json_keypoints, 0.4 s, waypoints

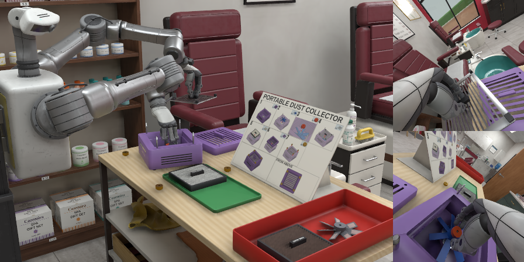R 573 79 61, 0 1 -100, -11 -99 -1, 31, tips 15 27 134, 26 74 135, 7 75 135, -11 44 69. L 780 220 204, 0 0 -100, -94 -34 0, 7, tips 16 -37 134, 26 -60 135, 6 -59 134, -11 -47 60. Base. Camera -277 -1427 669, 52 80 -31, 84 -55 -1
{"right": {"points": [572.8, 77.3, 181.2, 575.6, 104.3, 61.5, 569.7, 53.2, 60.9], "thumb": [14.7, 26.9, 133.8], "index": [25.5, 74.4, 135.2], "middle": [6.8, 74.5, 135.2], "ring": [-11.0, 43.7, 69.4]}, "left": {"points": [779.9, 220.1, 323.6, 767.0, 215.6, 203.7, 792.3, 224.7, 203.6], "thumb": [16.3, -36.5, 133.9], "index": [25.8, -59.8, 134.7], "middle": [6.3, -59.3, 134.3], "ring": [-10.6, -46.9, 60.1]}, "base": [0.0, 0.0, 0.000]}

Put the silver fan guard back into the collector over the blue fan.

{"right": {"points": [572.4, 77.6, 182.2, 556.2, 93.9, 62.2, 589.3, 61.9, 62.2], "thumb": [15.7, 30.9, 133.8], "index": [25.5, 70.4, 135.2], "middle": [6.8, 69.6, 135.2], "ring": [-10.7, 43.5, 70.9]}, "left": {"points": [779.2, 219.6, 324.0, 770.3, 216.3, 204.0, 789.1, 223.1, 204.1], "thumb": [9.3, -56.8, 127.1], "index": [23.2, -50.3, 131.3], "middle": [6.0, -50.6, 130.1], "ring": [-10.6, -46.3, 60.2]}, "base": [0.1, 0.2, 0.001]}
